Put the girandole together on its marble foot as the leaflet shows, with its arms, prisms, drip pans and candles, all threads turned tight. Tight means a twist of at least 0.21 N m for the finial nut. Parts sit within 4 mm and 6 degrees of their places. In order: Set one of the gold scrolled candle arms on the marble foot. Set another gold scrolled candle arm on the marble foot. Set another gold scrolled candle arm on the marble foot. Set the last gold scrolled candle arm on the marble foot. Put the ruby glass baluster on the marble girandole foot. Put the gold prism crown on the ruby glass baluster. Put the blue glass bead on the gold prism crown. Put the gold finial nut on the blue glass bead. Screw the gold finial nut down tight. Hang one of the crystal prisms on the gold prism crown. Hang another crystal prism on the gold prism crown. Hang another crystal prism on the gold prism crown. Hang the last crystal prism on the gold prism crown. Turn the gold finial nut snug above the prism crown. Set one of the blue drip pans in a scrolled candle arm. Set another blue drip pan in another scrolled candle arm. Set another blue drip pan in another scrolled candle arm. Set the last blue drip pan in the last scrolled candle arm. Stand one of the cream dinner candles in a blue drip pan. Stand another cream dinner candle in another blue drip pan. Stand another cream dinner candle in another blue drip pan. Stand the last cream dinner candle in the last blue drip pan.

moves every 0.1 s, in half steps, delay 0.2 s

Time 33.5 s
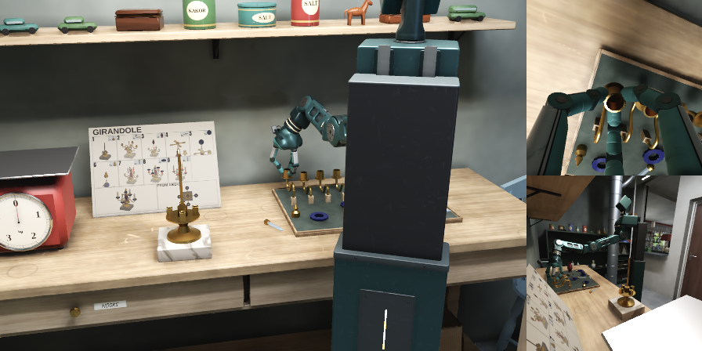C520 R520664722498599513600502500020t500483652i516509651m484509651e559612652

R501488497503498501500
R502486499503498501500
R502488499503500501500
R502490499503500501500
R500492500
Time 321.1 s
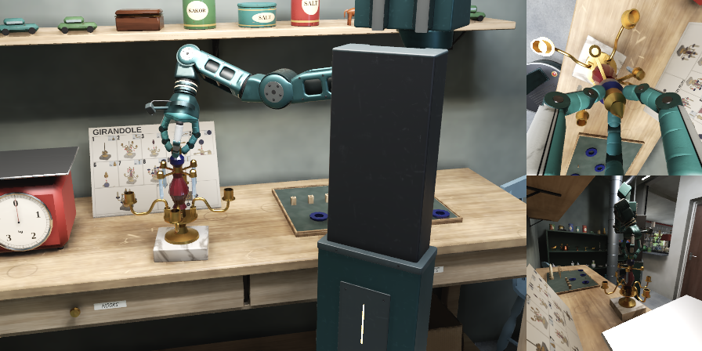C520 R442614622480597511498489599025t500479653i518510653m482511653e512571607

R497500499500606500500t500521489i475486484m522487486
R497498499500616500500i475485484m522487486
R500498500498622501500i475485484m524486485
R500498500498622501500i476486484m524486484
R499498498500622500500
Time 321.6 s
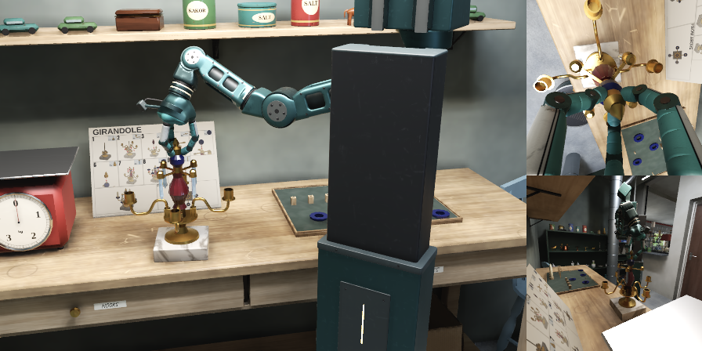C520 R441614622494597522570488571020t500482651i515509652m483510652e513584600

R497498499503622501500t500518491i479488486m521488486
R496498501503588501500t500509496i490494495m510494495
Rt500501500i499499500m499500501
R504498502503476501500t500498500i499499499m498501501
R507500500501424502500t500497500i500500499m499501500
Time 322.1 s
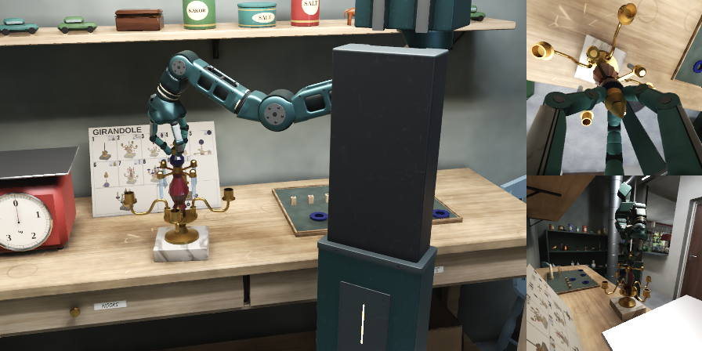C520 R441614622514598517599489487022t500481651i517510653m483510651e510580594

R507500500500396500500t500497500i500500499m499501500
R504500499500386500500i499499500m501499500
R502500499500418500500t500511496i486492493m514492493
R500500500498464501500t500521491i475485484m525485485
R500498500500492500500t500525487i470483478m529483479
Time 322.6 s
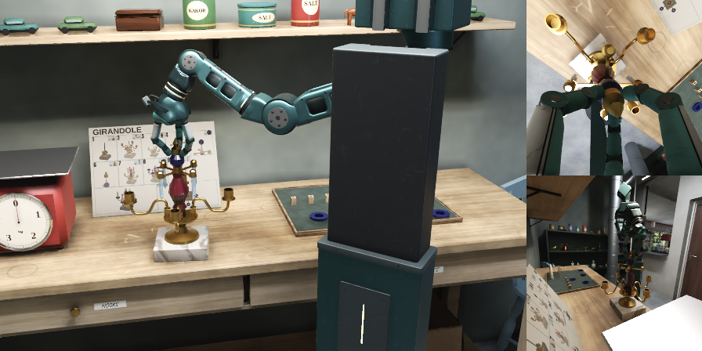C520 R442614622498597522581489557026t500477652i518510652m482510652e513585600

Rt500523488i472484480m527484481
R501498497500532500500t500524487i471483479m529483479
R499498498500578500500
R499498498500608500500t500523487
R498498497500616500500i472484479
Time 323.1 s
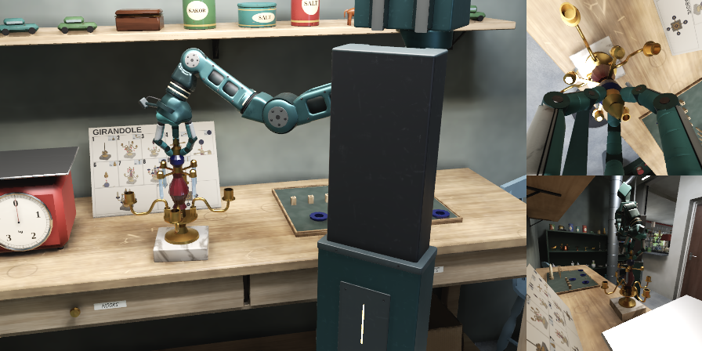C520 R441614622498598522582489556020t500480651i515509651m484509651e513585600

R494498499501586502500
R494498499503540501500
hold
hold
R500500500500500500500
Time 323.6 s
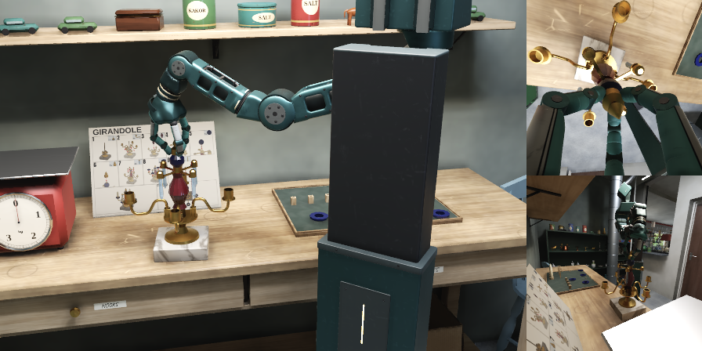C520 R442614622514598517598489487020t500479651i515508652m485509651e510581594

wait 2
Ri471483478m527484480
hold
Rt500513495i484491491m515491492
Rt500501500i499500500m501500500
Rt500499500i501500500m499500500
Rt500499500i501500500m499501500
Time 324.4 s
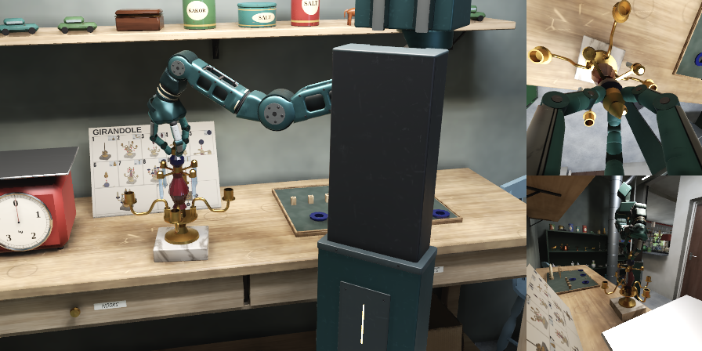C520 R442614622513598517599489487022t500479652i516509652m484509651e510581594

Rt500498499i501500499m499501499
Rt500497499i501501499m498501499
Rt500497499i502501499m498501499
R500500500t500498500m498501500
R500486500500502500500t500495501i508504500m494504501
R498462501501502502500t500489502i512507501m489507502
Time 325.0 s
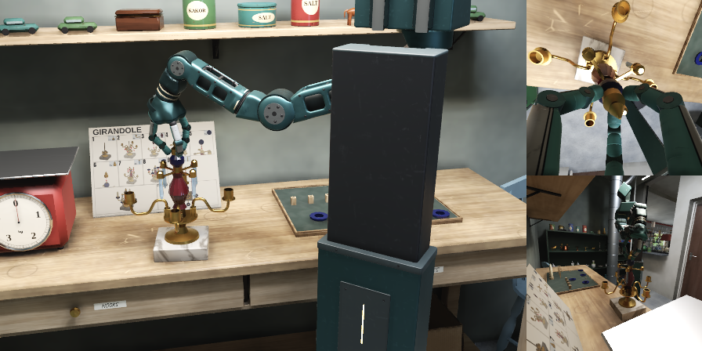C520 R442614622514598517598489486029t500475651i519511652m481511650e510581594

R507440514501504502500t500483502i516509501m485509502
R526428538498508501500t500486501i513508501m486508501
R549450566497514502500t500493500
R564496587497518502500t500498500
R572540596496518501500
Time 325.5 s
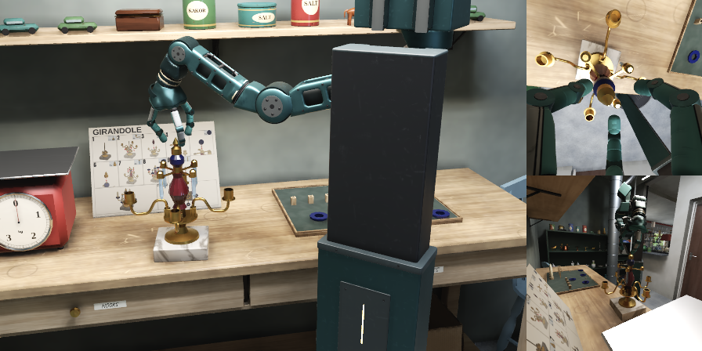C520 R444604625514598516598489483063t500458653i534520653m466519653e509576596

R574560592494518502500
R579568584495518503500
R583570577498520504500
R586570570498520504500
R590572562498518504500
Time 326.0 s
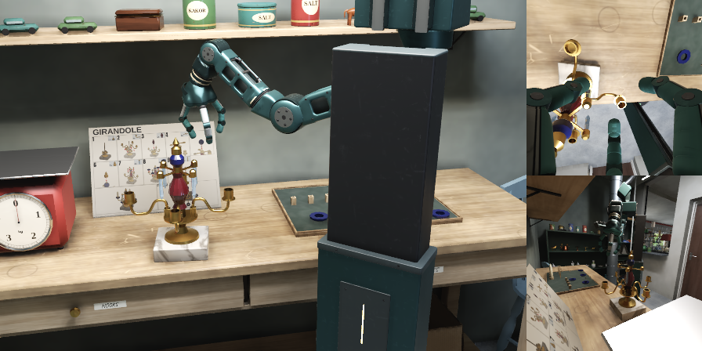C520 R464614651513599510594491466070t500456653i538522653m462522653e523593612

R594572557498518504500
R600570551498518504500
R604568543496520505500
R607568534498520504500
R610568527499520506500
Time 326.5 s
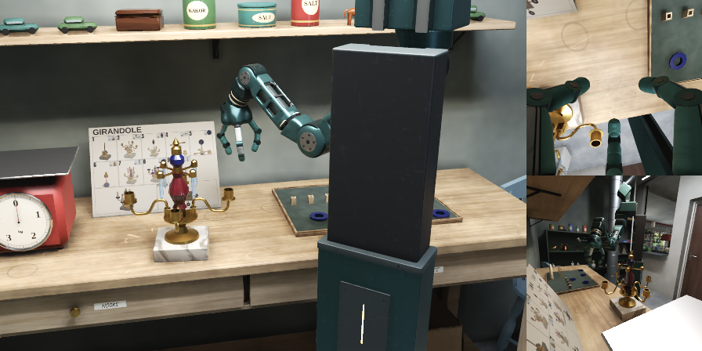C520 R489633666510599505587494450071t500456653i538522653m462522653e543611616

R613566518499520506500
R615564509499520506500
R614564501499520506500
R611568493499522506500
R605572484499522506500
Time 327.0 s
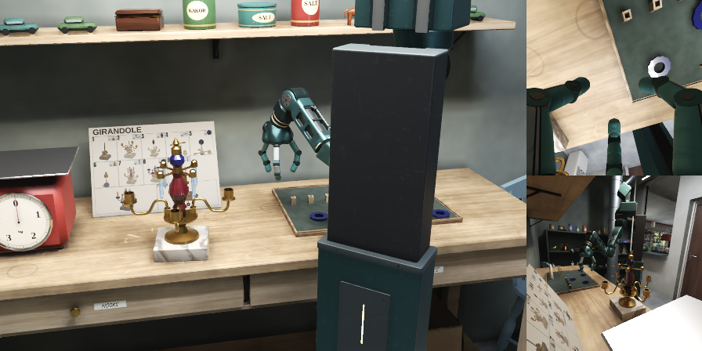C520 R516649671505600503577498436071t500456653i538522653m462522653e560624612

R591576482499518506500
R568576483498514504500
R541570489498508501500
R518556495500504500500
R504536499
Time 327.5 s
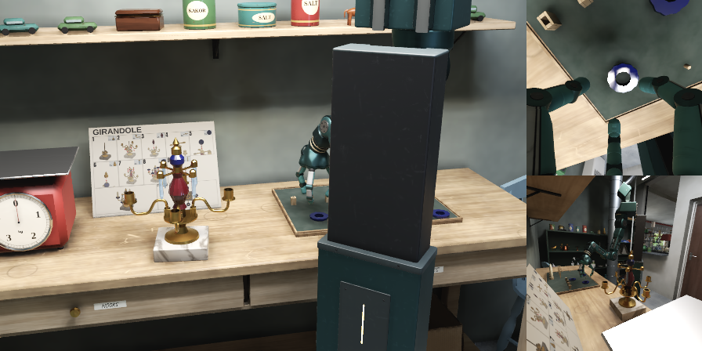C520 R542670667500600500564501423071t500456653i538522653m462522653e579635595

R500516500
hold
hold
hold
R500514500500498500500
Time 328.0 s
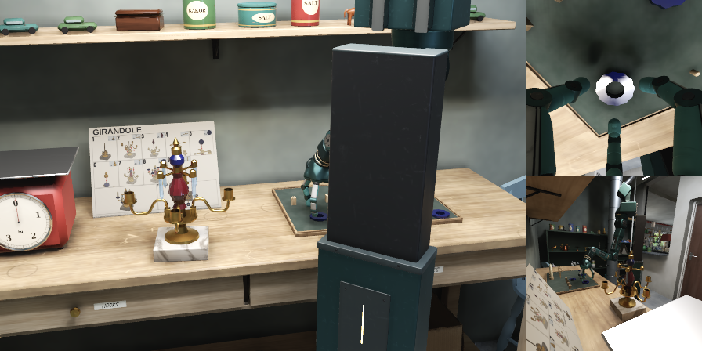C520 R543676666500600501564501423071t500456653i538522653m462522653e580635593

R501528502499496498500
R501532502
R501526502
R502516499
hold
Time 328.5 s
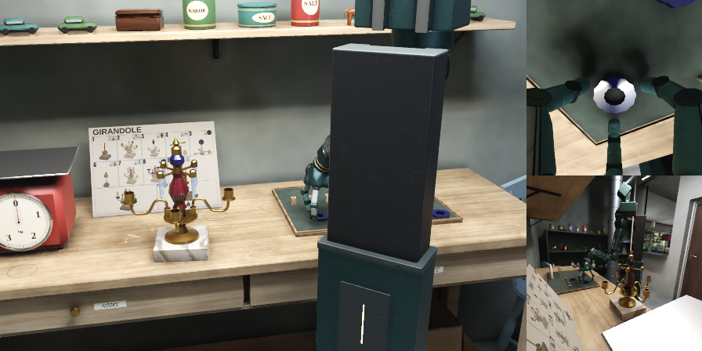C520 R544681667500600500565500424071t500456653i538522653m462522653e580635593

R500500500
Rt500503500i497498500m503499500
Rt500505500i495497500m504497500
Rt500506500
Rt500506500i495497500m505497500
Rt500506500i495497500m505497500
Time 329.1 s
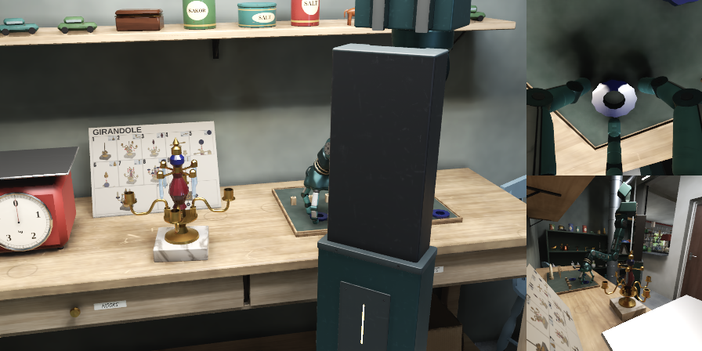C520 R544683667500600500565500424064t500460653i535520653m465520653e580635593

Rt500506500i495497500m505497500
Rt500506500i495497500m505497500
Rt500502499i498499499m502499499
Rt500506498i491495497m508496498
Rt500512496i485491494m514492495
Rt500515495i482490493m518490493
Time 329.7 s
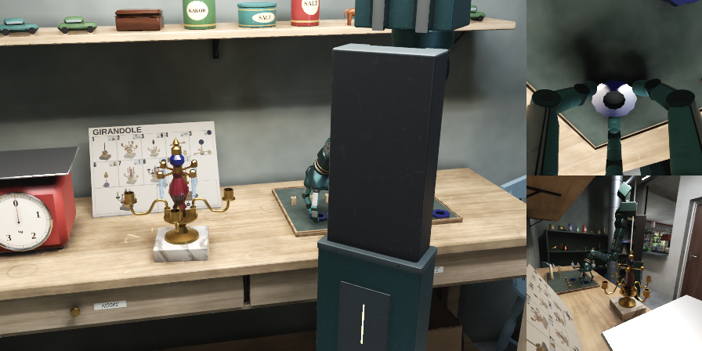C520 R544683667500600500565500424052t500466653i530517653m470518653e580635593

hold
Rm516491494
hold
hold
R500478500
R497456499
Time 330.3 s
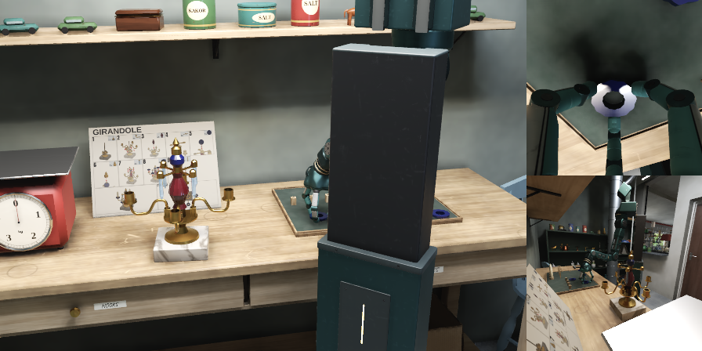C520 R544683667500600500565500424049t500467653i529516652m471517652e580635593

R477434494497494499500
R452420486496486498500
R422414478495476496500
R403422467493472493500
R393430456491470494500
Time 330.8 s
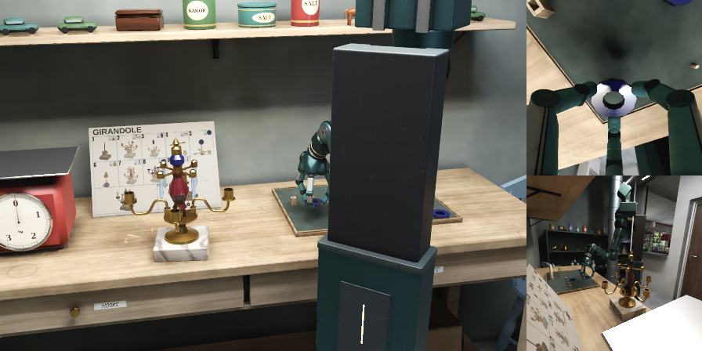C520 R537668665501600499570499428049t500467653i529516652m471517652e577634596

R394436446491468494500
R398438438493468493500
R403438431493468493500
R409440422491468494500
R412440417491468494500
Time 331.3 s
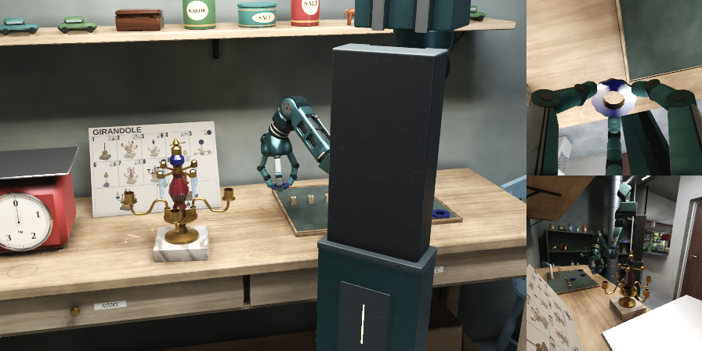C520 R510650651509599494587489451049t500467653i529516652m471517652e560627605

R416440412493468493500
R423440407494468494500
R430442403494468494500
R430442400495468496500
R429446398497470499500
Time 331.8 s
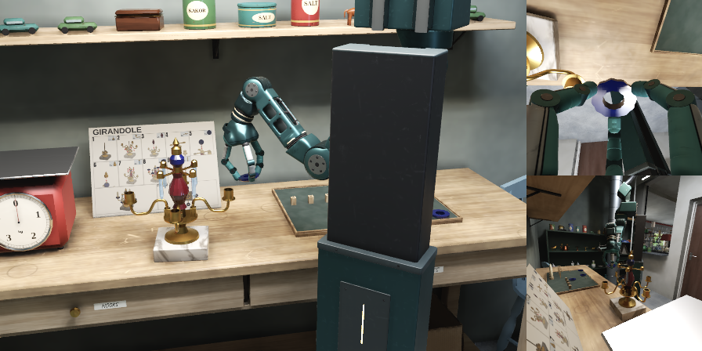C520 R486633625518598492597480483049t500467653i529516652m471517652e537615602

R426454401499472506500i484489494m515490494
R415468406501474512500i484489494m515490494
R406482414502476518500i484489494m515490494
R399506421506480523500i484489494m515490494
R401530432507484524500i485489494m515490494
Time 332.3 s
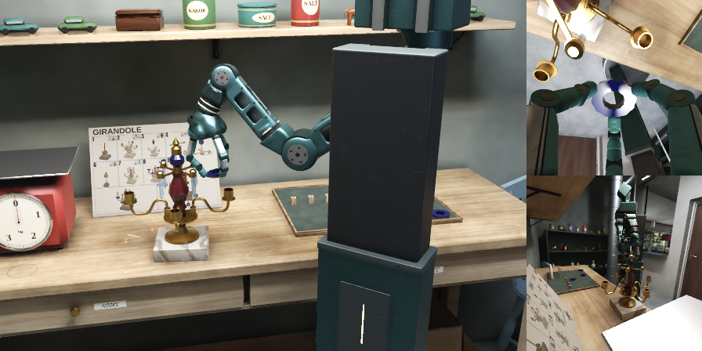C520 R464622600514599497599486508049t500467653i528516652m471517652e523605590

R417552448505488521500i485489494m515490494
R438564465504490517500i485489494m515489494
R467564484503494512500i485489494m515489494
R489552498i485489494m515489494
R499528506i485489494m515489494
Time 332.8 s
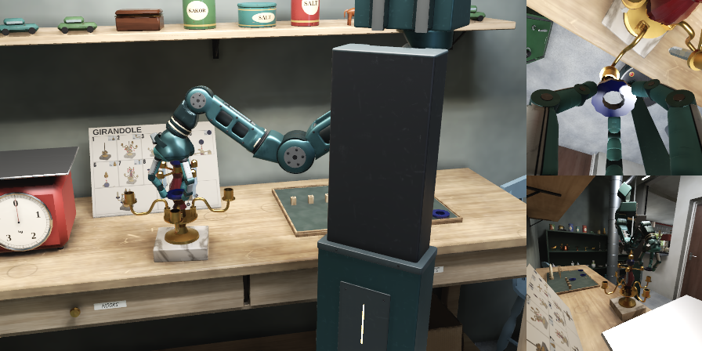C520 R445633588500600502598500519049t500467653i528516652m471517652e521604582

R501510504i485489494m515489494
Ri485489494m515489494
Ri485489494m515489494
R500500500i485489494m515489494
R501504497508500502500i485489494m515489494
R500506493517500500500i485489494m515489494
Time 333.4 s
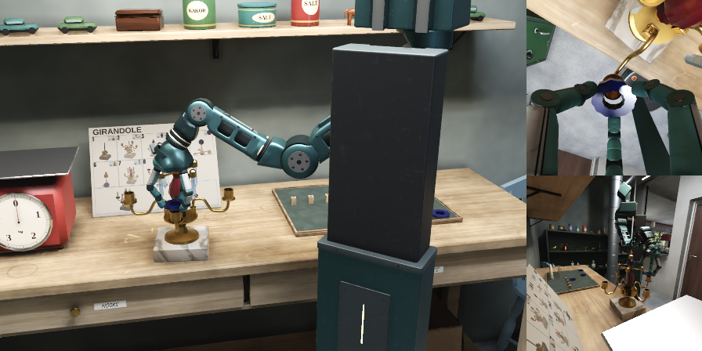C520 R444639588498600502598502519049t500467653i528516652m471517652e523607582

R499508491519500499500i485489494m515489494
R498508494514500500500i485489494m515489494
R501508497i485489494m515489494
R501506504i485489494m515489494
R500502507497500499500i485489494m515489494
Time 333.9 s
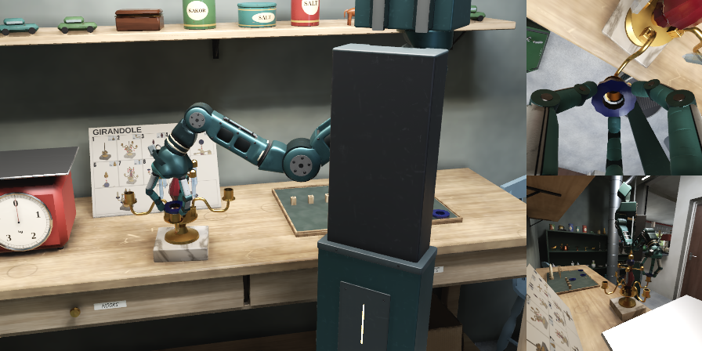C520 R444640587498599514598500519049t500467653i528516652m471517652e523608578

R502502506493500500500i485489494m515489494
R501502504487502499500i485489494m515489494
R499506503484502498500i485488494m514489494
R499506503484500498500i485488494m514489494
R499510503490500499500i485488494m514488494
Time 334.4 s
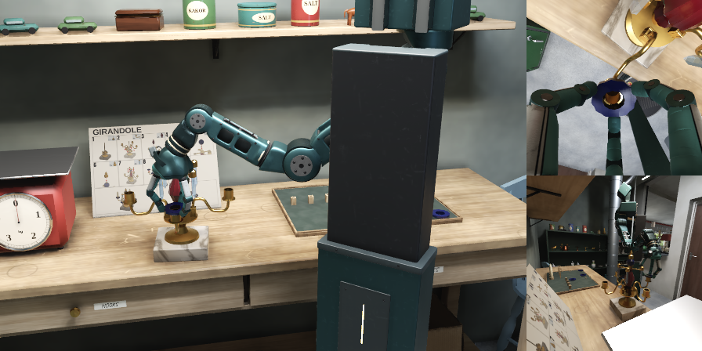C520 R444642588498600508598500518049t500467653i528516652m471517652e523608580

R501510502496500501500i485488494m514488494
R502512499i485488494m514488494
R500512500i486488494m514488494
R500512500i486488494m514488494
R501512502i486488494m514488494
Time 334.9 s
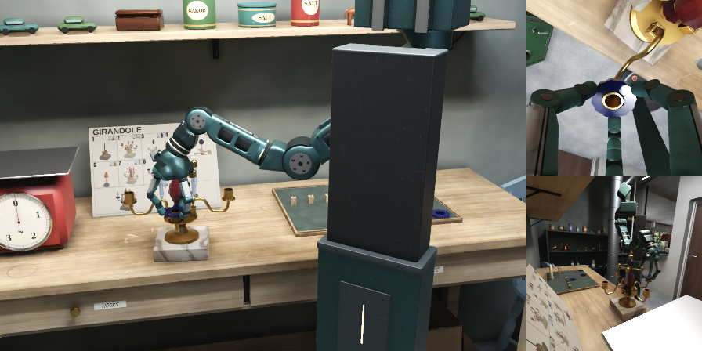C520 R444645588499600502598501518049t500467653i528516652m471517652e524609582

R501510502i486488494m514488494
R501510502i486488494m514488494
R500506500i486488494m514488494
Ri486488494m514488494
Rt500515495i486488494m514488494
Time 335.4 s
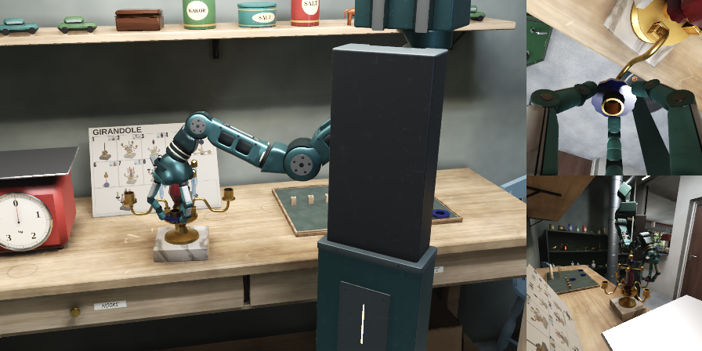C520 R444647588499600502598501518049t500467653i528516652m471517652e525609582

Ri486488494m514488494
Ri486488494m514488494
Ri486488494m514488494
Ri486488494m514488494
Ri486488494m514488494
Ri486488494m514488494
Ri486488494m514488494
Ri486488494m514488494
Ri486488494m514488494
Ri486488494m514488494
Ri486488494m514488494
Ri486488494m514488494
Ri486488494m514488494
Ri486488494m514488494
Ri486488494m514487494
Ri487488494m514487494
Ri487488494m514487494
Ri487488494m513487494
Rt500508498i493494498m507494498
Rt500499500i500500501m501500500
Ri501500500m499500500
Rt500499500i501501500m499501500
Rt500498500i501501500m498501500
Rt500498500i502501500m498501500
Rt500491500i507504500m493504500
Rt500493500m495503500
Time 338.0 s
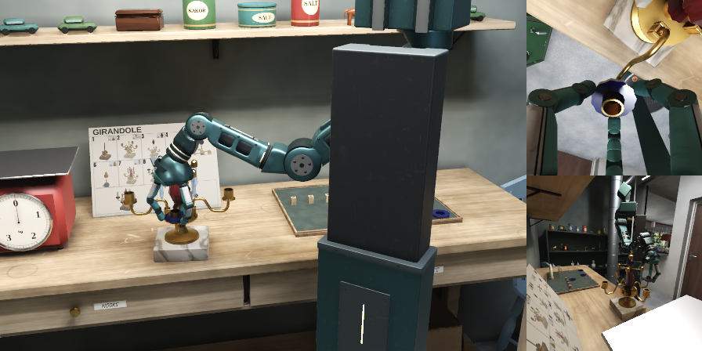C520 R444648588499600502598501518055t500464653i531518653m469518653e525609582

Rm496502500
hold
R500486500
R500464500
R502432499497500502500t500499500m499501500
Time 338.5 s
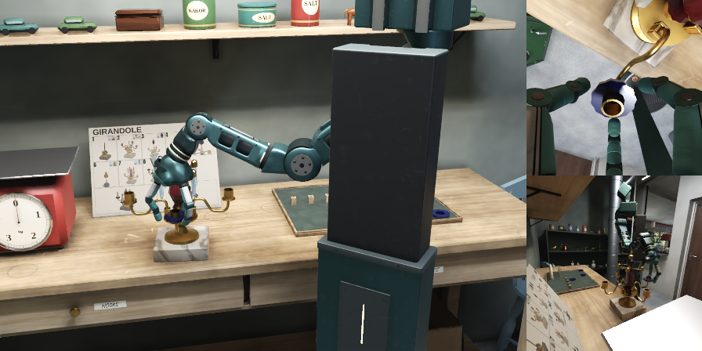C520 R444647588499600502598501518069t500457653i537522653m463521653e525609582

R506402501492500503500i501500500
R517386518487504506500
R536390543486508507500
R557414570486512505500
R571448594490516499500
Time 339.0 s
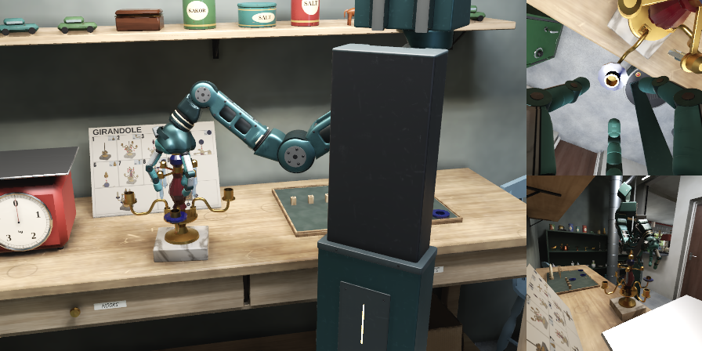C520 R447622592494600495599507515070t500456653i538522653m462522652e521604587

R578482609497520495500
R580506612500524493500
R581520609500526493500
R583528608501528494500
R584532607503530493500
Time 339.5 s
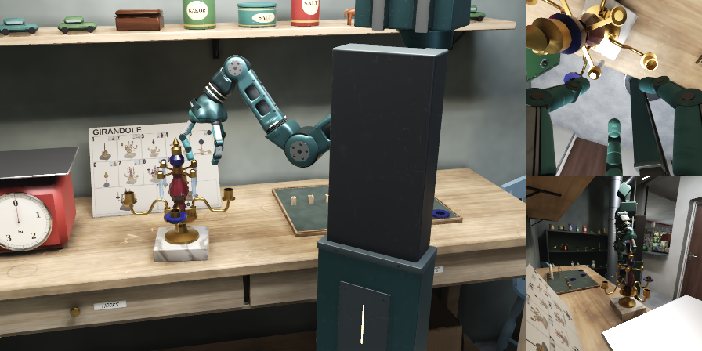C520 R465617616494599492600506498070t500456653i538522653m462522652e527607599

R588536602503530493500
R591540595502532496500
R593542592502532496500
R599542585502532496500
R602540580502532496500
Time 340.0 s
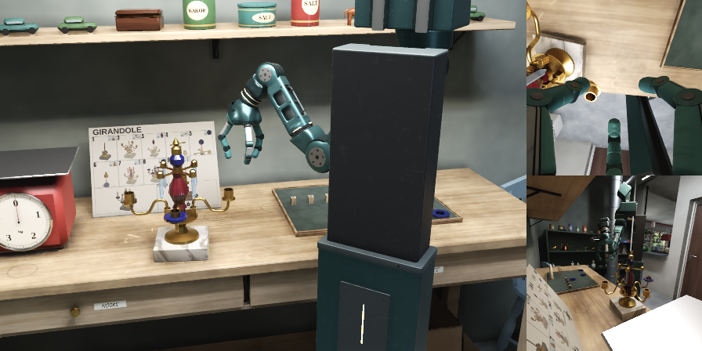C520 R489626643496600494596502471070t500456653i538522653m462522652e542614610

R608542574502534496500
R614542568502534496500
R617542559502534496500
R621542551502534496500
R624542541502534496500
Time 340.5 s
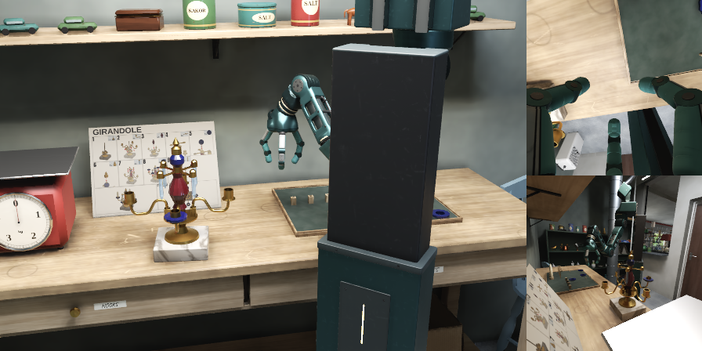C520 R520638665497600496581500441070t500456653i538522653m462522652e563624614

R626542533502534496500
R627542523503534498500
R631544515503534498500
R630544507501534497500
R630544497501536497500
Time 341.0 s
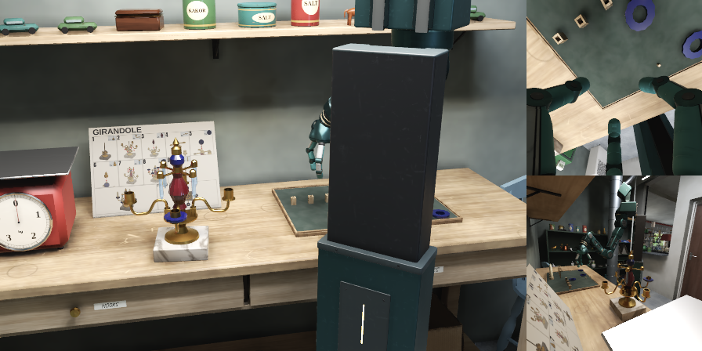C520 R551648672498600499561500421070t500456653i538522653m462522652e576629609

R626548487501536497500
R624556479502536496500
R607564476502532496500
R585570476501526497500
R554568483502516499500
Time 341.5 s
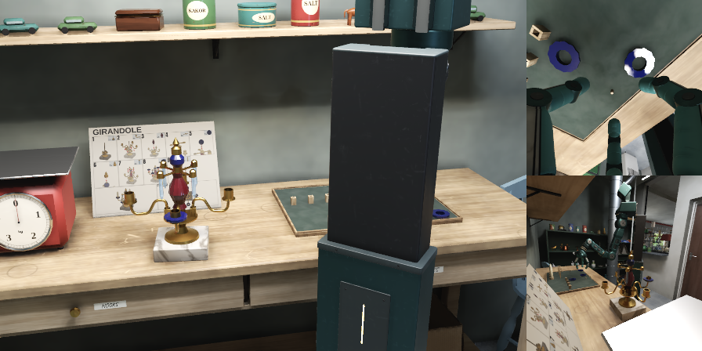C520 R587664669499600500529500404070t500456653i538522653m462522652e589636593

R526560492502508499500
R508540497
R500518500
hold
hold
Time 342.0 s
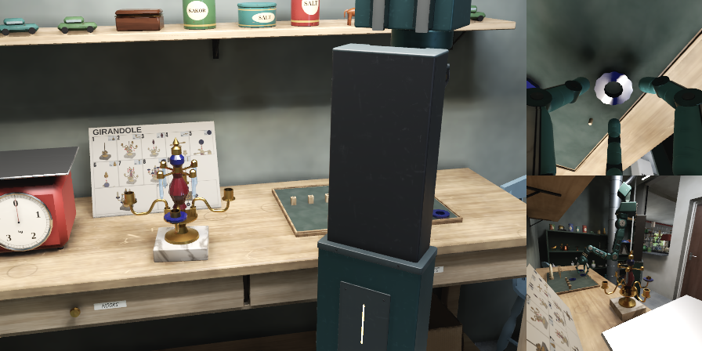C520 R594676666500600500522500402070t500456653i538522653m462522652e590637586

hold
R500514500
R499528503
R498532501
R500524500
R500514500
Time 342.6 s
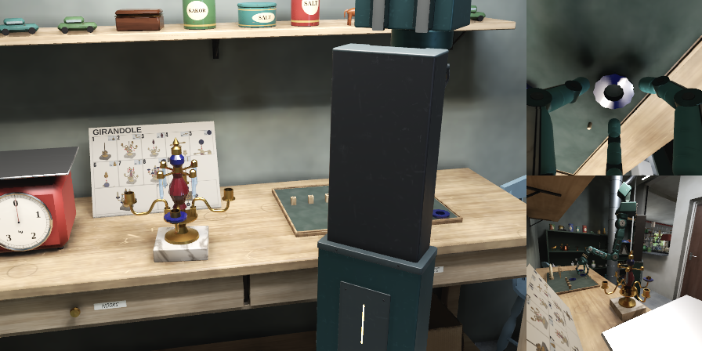C520 R594679667500600500522500402070t500456653i538522653m462522652e590637586

hold
hold
Rt500503500i497498500m502499500
Rt500506500i495497500m504497500
hold
Rt500506500i495497500m504497500
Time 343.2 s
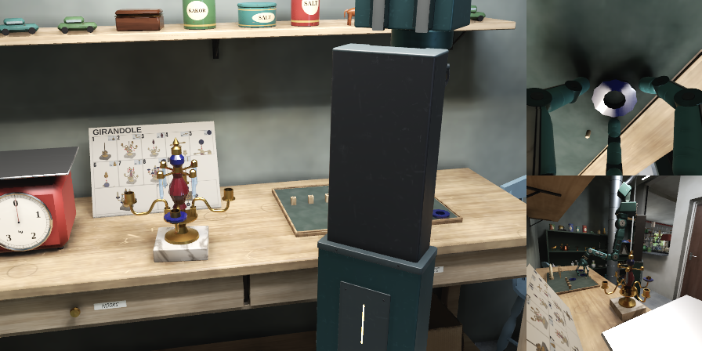C520 R594683667500600500522500402070t500457653i537522653m462522652e590637585

Rt500506500i495497500m504497500
Rt500506500i495497500m504497500
Rt500506500i495497500m504497500
Rt500501500i499500500m505497500
Rt500505498i494497498m505497498
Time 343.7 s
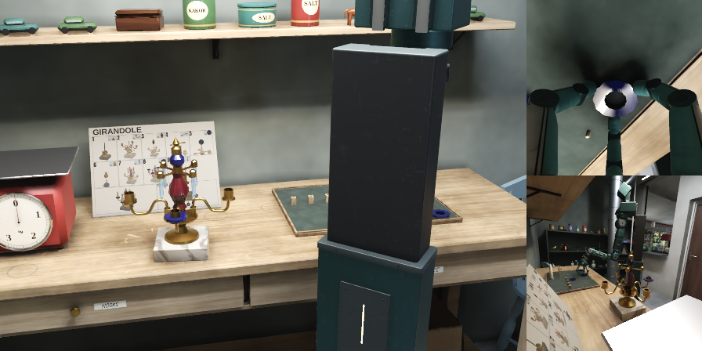C520 R594683667500600500522500402053t500466653i530518653m469518653e590637585

Rt500510496i488493495m510494496
Rt500515495i481489493m516491494
Ri481489493m516491494
Rm516491494
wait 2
R500482500
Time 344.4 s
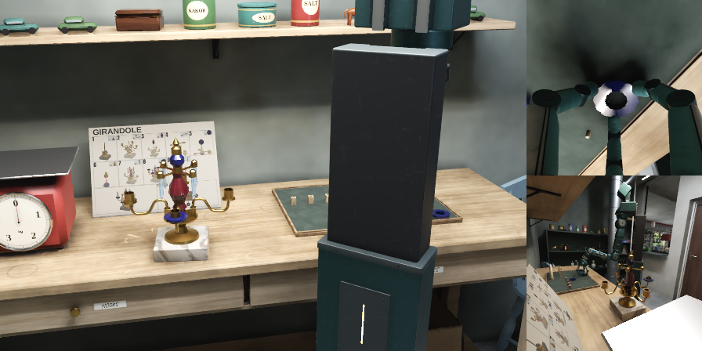C520 R594683667500600500522500402049t500468652i529517653m471517652e590637585

R502460503
R509438520504502499500
R516424538509504499500
R526414557515506497500
R535412570519506497500
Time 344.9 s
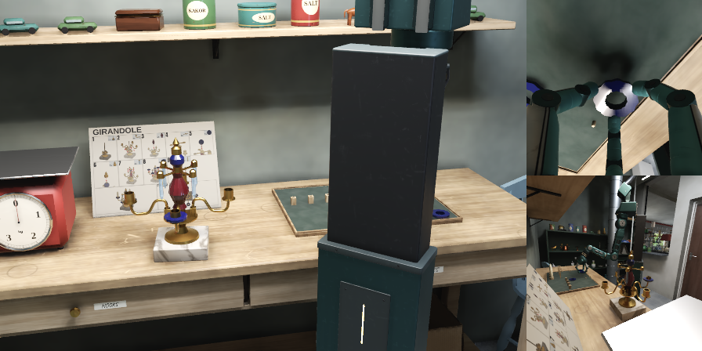C520 R595673670500600503521503402049t500468652i529517653m471517652e590637588

R540410577522508497500
R541408576524508496500
R544406572525508495500
R546406568525508495500
R548404564525508495500
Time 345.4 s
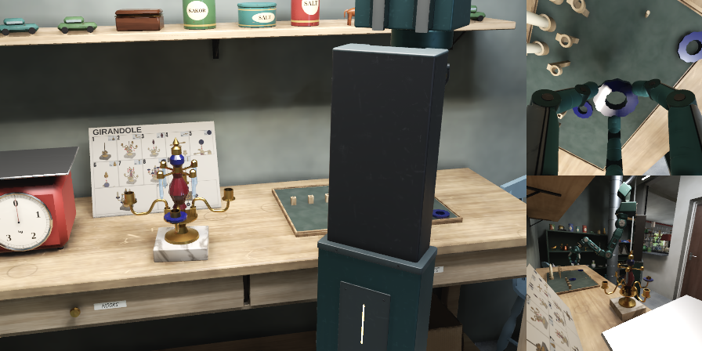C520 R605649689504598521515520403049t500468652i529517653m471517652e594633603

R547402560525508495500
R549400554523508494500m516492494
R548400550523508494500m516492494
R543408539521506495500m517492494
R536422529518506495500m517492494
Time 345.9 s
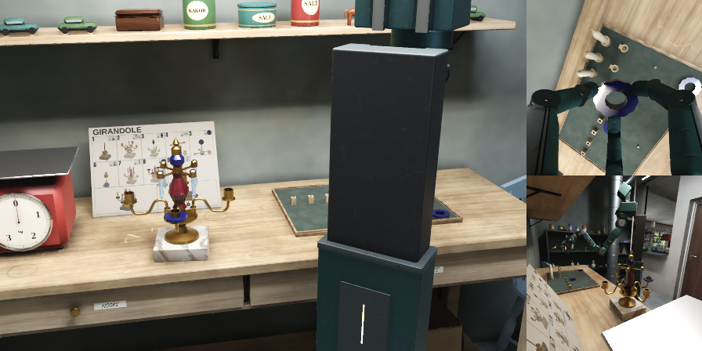C520 R619621707512589543509543410049t500468652i529517653m471517652e602623620

R526440521514504495500m517492494
R519458514509502496500m517492494
R509478506m517492494
Rm517493494
R500500500m517493494
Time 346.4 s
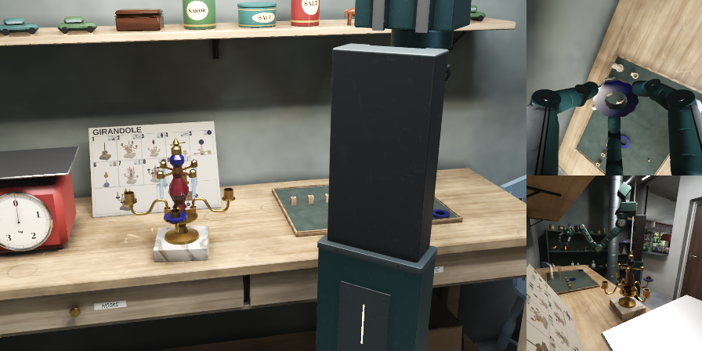C520 R626606712516584552508552415049t500468652i529517653m471517652e605618626

Rm517493494
R500500500m517493494
Rm517493494 B500500504
Rm517493494 B500500512
Rm517493494 B500500521
R497500499m517493494 B500500530
R496500501m517493494 B500500537
Rm517493494 B500500545
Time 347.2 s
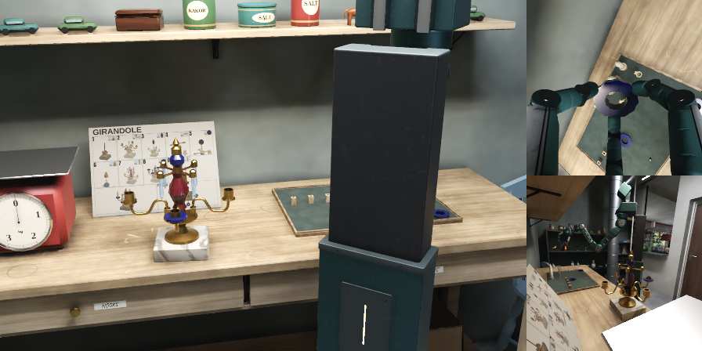C520 R621606713514584553511552415049t500468652i529517653m471517652e603617627

Rm517493494 B500500552
Rm517493494 B500500559
Rm517493494 B500500565
R497498499m517493494 B500500570
Ri482489492m517493494 B500500574
